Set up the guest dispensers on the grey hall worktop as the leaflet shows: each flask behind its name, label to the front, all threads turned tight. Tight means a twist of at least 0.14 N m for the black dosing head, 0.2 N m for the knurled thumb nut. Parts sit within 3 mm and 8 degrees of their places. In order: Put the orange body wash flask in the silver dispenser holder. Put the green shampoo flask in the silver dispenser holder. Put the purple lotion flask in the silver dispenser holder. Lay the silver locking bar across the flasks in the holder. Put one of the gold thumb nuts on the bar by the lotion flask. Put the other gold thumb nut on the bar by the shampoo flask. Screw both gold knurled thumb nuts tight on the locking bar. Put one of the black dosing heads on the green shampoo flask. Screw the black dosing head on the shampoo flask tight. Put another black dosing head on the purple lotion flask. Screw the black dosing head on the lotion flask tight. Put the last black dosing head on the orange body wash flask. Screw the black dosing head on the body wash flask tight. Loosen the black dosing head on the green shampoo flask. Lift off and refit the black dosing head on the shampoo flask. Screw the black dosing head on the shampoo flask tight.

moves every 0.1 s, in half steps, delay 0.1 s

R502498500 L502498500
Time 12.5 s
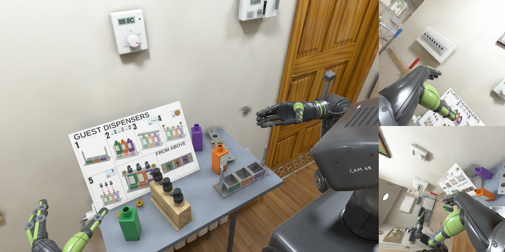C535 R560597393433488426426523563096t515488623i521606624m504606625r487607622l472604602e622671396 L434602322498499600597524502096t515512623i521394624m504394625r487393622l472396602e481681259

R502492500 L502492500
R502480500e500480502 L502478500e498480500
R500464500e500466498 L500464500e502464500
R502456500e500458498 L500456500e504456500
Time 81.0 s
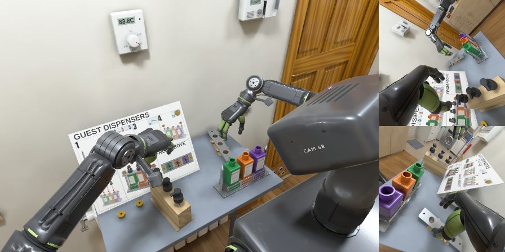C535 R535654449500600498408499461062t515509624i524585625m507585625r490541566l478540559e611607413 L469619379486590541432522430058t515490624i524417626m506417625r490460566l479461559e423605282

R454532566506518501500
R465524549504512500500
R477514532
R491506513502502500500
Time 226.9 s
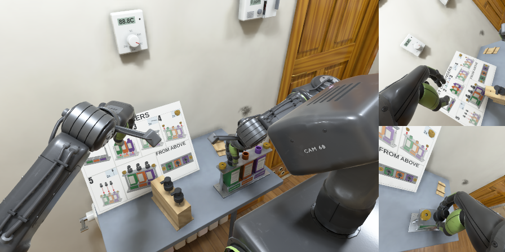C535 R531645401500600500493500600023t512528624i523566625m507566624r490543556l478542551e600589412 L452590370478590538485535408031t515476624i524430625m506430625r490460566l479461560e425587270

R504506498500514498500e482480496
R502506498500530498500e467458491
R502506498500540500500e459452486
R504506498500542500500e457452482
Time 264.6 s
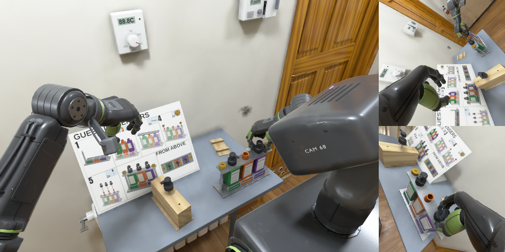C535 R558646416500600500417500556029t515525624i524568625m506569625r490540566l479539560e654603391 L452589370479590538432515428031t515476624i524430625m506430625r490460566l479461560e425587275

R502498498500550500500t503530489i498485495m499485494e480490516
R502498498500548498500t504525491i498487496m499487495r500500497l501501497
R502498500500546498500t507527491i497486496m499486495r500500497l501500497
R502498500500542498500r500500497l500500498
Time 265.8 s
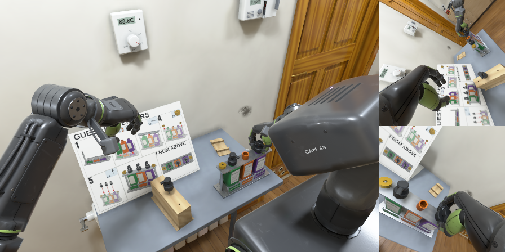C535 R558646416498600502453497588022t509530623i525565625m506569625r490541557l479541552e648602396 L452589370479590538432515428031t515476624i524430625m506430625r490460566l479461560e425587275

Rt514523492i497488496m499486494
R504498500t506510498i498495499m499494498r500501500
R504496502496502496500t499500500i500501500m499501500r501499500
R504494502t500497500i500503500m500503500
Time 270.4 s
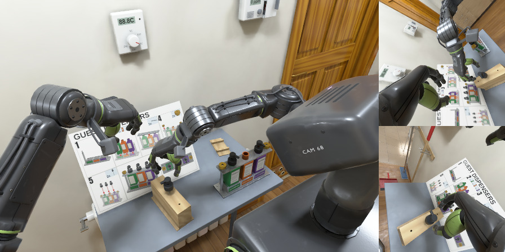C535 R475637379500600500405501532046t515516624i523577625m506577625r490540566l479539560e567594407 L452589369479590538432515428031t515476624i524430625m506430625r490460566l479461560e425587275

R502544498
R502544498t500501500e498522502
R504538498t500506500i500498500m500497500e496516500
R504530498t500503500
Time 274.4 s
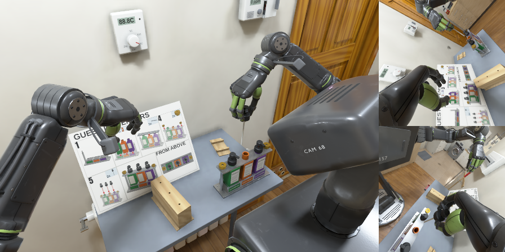C535 R543605407499600500419499442024t515528624i524567625m506567625r490543556l478541551e620598410 L452589370479590538432515428031t515476624i524430625m506430625r490460566l479461560e425587275

R523542508500488498500
R508522501
hold
hold
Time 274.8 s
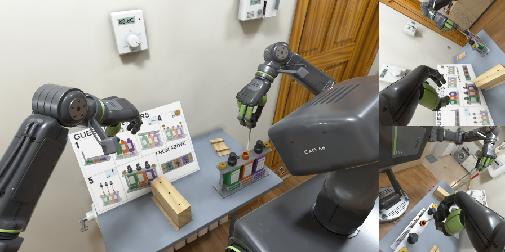C535 R545611409500600500422500437024t515528624i524567625m506567625r490543556l478541551e623602410 L452589370479590538432515428031t515476624i524430625m506430625r490460566l479461560e425587275

hold
R500514500500500502500
R498532504498496502500
R500548504498486502500
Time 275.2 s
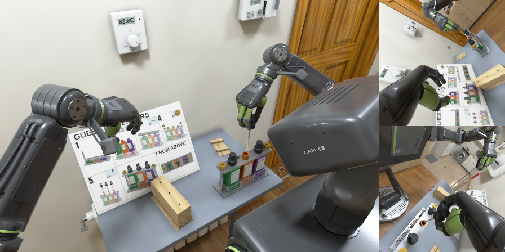C535 R545614409500600499423499436024t515528624i524567625m506567625r490543556l478541551e623604410 L452589369479590538432515428031t515476624i524430625m506430625r490460566l479461560e425587275

R500558500500474502500
R500566498502468500500
R500568498502466500500
R500570498500464500500
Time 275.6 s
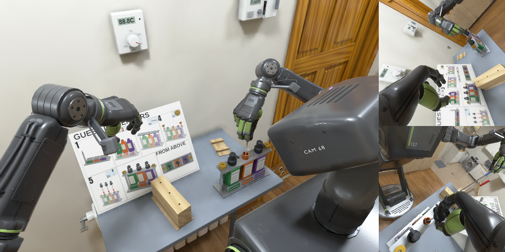C535 R545629410499600499439499421024t515528624i524567625m506567625r490543556l478541551e621611410 L452589370479590538432515428031t515476624i524430625m506430625r490460566l479461560e425587275

R500566498500466500500e482526502
R502554498502474500500e488518501
R502540498502480500500e488516501
R502520498500488500500e492506501
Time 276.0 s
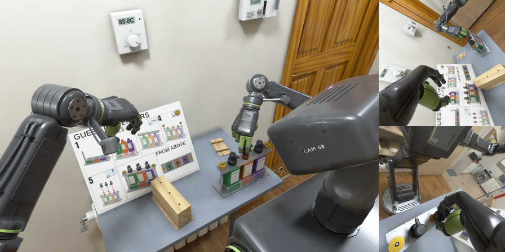C535 R545641409500600499457499410024t515528624i524567625m506567625r490543556l478541551e618616410 L452589370479590538432515428031t515476624i524430625m506430625r490460566l479461560e425587275

R502504498e494502501
Re500500500
hold
hold
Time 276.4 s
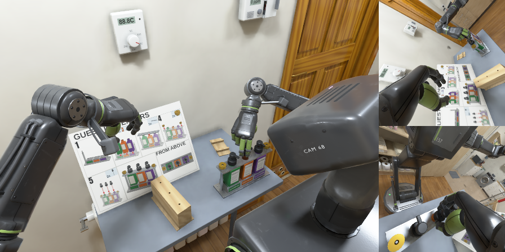C535 R545642409500600499459499409024t515528624i524567625m506567625r490543556l478541551e618616410 L452589370479590538432515428031t515476624i524430625m506430625r490460566l479461560e425587275

hold
R500502498
R500506498500502502500
R500508498
R502506498
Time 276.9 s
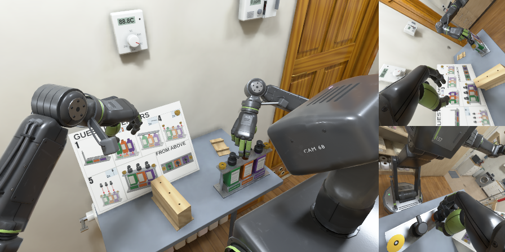C535 R544643409499600499458499409024t515528624i524567625m506567625r490543556l478541551e618617410 L452589370479590538432515428031t515476624i524430625m506430625r490460566l479461560e425587275

R502508498
R502508498
hold
hold
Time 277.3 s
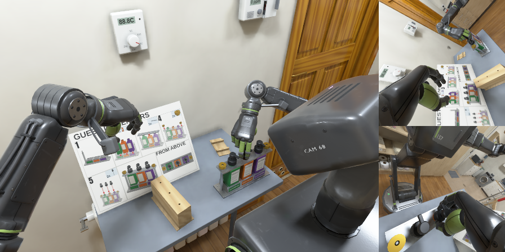C535 R545645409499600499458499409024t515528624i524567625m506567625r490543556l478541551e619617410 L452589370479590538432515428031t515476624i524430625m506430625r490460566l479461560e425587275

R502502496502518498500
R504502496502540498500
R504502496500568498500
R504502496498594498500
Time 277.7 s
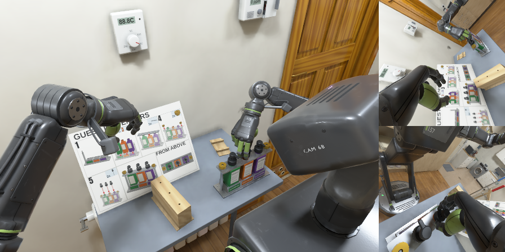C535 R545645409500600500434500425024t514527624i524567625m506567625r490543556l478541551e626617408 L452589370479590538432515428031t515476624i524430625m506430625r490460566l479461560e425587275

R504502496498606500500t504518495i497490498
R502502496500606500500
R502502496500602500500
R502502496498598500500e534480481
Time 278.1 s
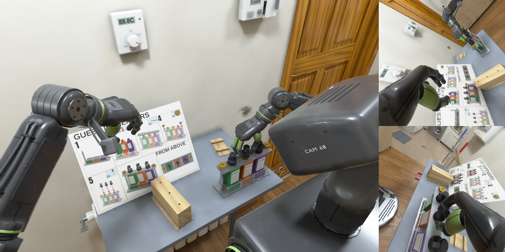C535 R545645409501600501400501494025t515528624i523567625m506567625r490543556l478541551e640615401 L452589369479590538432515428031t515476624i524430625m506430625r490460566l479461560e425587275

R502504496498594500500
R503504494500592500500
R503504494500596500500
R500506496498602498500
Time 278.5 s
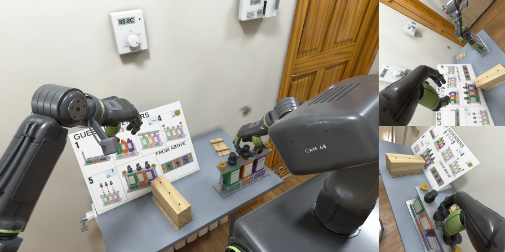C535 R545645409500600500421500561024t515528624i523568625m506567625r490543556l478541551e639613402 L452589370479590538432515428031t515476624i524430625m506430625r490460566l479461560e425587275

R500506496498608498500
R500506496500610498500e389500548
R500506496500606498500e388466540
R500506496498602496500e397418529 Le500498500
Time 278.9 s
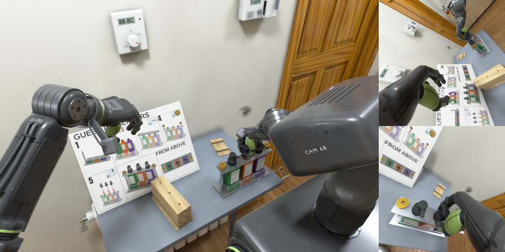C535 R545645409499600500489500599024t515528624i523567625m506566624r490543556l478541551e618611411 L452590370479590538432514428031t515476624i524430625m506430625r490460566l479461560e425587275

R500506496498594496500t502517495i499489497e414392516
R502504498500572496500e435414504
R504504498500546498500e462450498
R504504498498524500500
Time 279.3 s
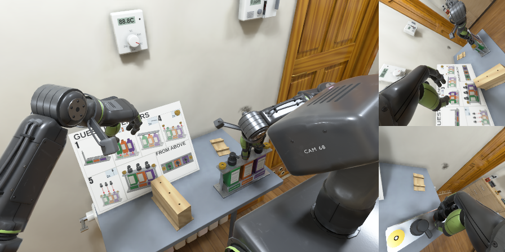C535 R544645409500600501541499591024t515528624i523567625m506566624r490543556l478541551e605593413 L452589369479590538432515428031t515476624i524430625m506430625r490460566l479461560e425587275

R504504498498508500500
hold
hold
R500504498498498498500t501512497i499493498m500495498e498492500
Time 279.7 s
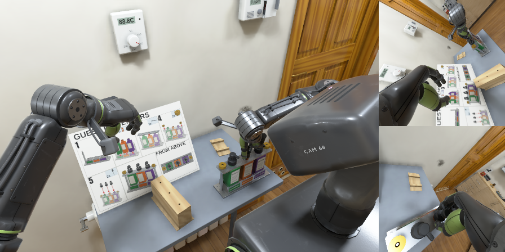C535 R544645409499600501544500590024t515527624i523567625m506566624r490543556l478541551e604592413 L452589369479590538432515428031t515476624i524430625m506430625r490460566l479461560e425587275

R500502498498494498500t500503500i500498500m500499500e496480496
R500496498500482500500t500498500i500502500m500501500e514474495
R500490498500464502500t500497500i500503500m500503500e529472491
R502488498500436502500t500494500i500506500m500507500r500500501l500500501e561482488
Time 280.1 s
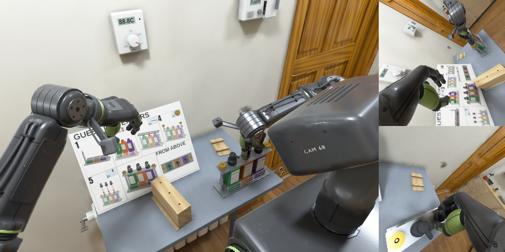C535 R544644409500600500530500595029t515525624i523569625m506569625r490543556l478541551e607587411 L452589370479590538432515428031t515476624i524430625m506430625r490460566l479461560e425587275

R502488496500412502500t500493500i500507500m500508500r500498504l500499503e590498482
R504492496500402500500i501505500r500499503l501497504e609516478
R506494499500400502500m500502500r500498506l501498505e609528468
R504496498500402502500r500500504
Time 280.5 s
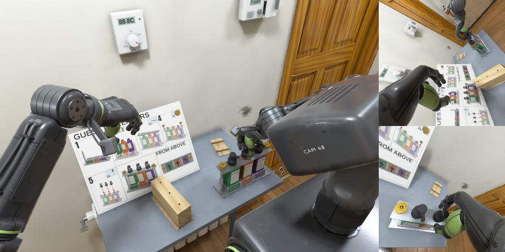C535 R544643408501600499461501592043t515519624i524576625m506576625r490541560l479539555e628589406 L452589369479590538432515428031t515476624i524430625m506430625r490460566l479461560e425587275

R504496500502404502500r500500504l500499503
R502496500500408504500r500500502l500500502
R502496500500412504500r500500502
R502496500500416504500l500501501
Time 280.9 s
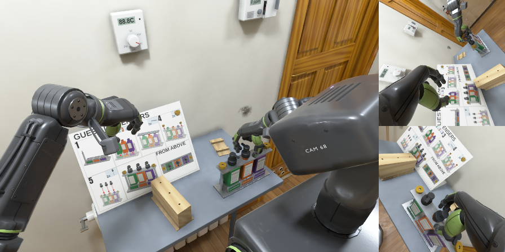C535 R545643408501600500411501545043t515518624i524576625m506576625r490541564l479539558e643595399 L452589370479590538432515428031t515476624i524430625m506430625r490460566l479461560e425587275

R502498500500420502500r500499501l500500501e509504495
R502498500500420502500r500499501
R500496502500412502500e474520520
R500498500502406502500t500504500i500495500m500496500
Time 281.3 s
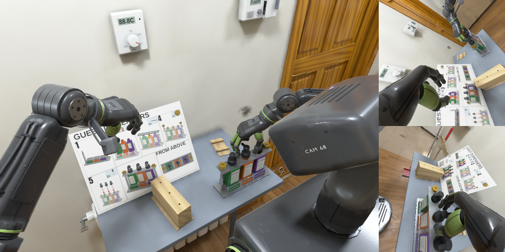C535 R545642409500600500401500483043t515518624i524576625m506576625r490540566l478539559e641598401 L452589370479590538432515428031t515476624i524430625m506430625r490460566l479461560e425587275

R502504500502402500500t500511500i500488500m500489500
R502506500500402500500m500489500
R500508498500422502500t501504500i499498500m500499500
R502512498500448500500t501511497i499495498m500497498r500501498l501501498
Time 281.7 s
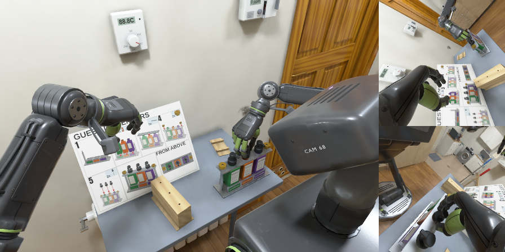C535 R545644409499600499434499425027t515525624i524567626m506567625r490540566l478539559e629601407 L452589370479590538432515428031t515476624i524430625m506430625r490460566l479461560e425587275

R504510498502486498500t501521493i499491497m500493497r500500497
R502504498502526500500t501522493i499490497m500491497l501501497
R502502496500562500500t501523493i498489497m500490497r500500497e548492478
R502502496500588498500t502522493r500500497l500500498
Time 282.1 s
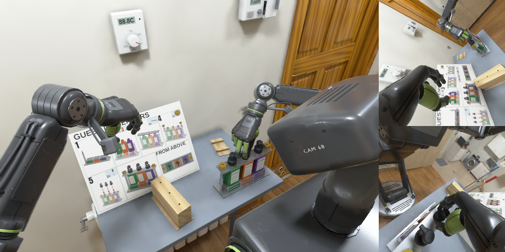C535 R545645409500600500424500435024t514528623i524566625m506567624r490540562l479540556e632601406 L452589370479590538432515428031t515476624i524430625m506430625r490460566l479461560e425587275

R500502496500596498500r500500497l500500498
R500502496500592500500i499489497r500500497l500500498
R500502496500588502500
R500502496500584500500r500501497l500501498
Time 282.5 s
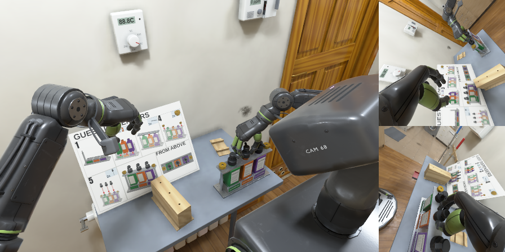C535 R545645409500600500400500498023t514528624i524566625m506567624r491540559l479540554e643600400 L452589370479590538432515428031t515476624i524430625m506430625r490460566l479461560e425587275

R500502496500582500500e509482493
R500504496500584500500
R500504496500586500500m499489496r499501499l500501499e472504517
R500504496500590500500
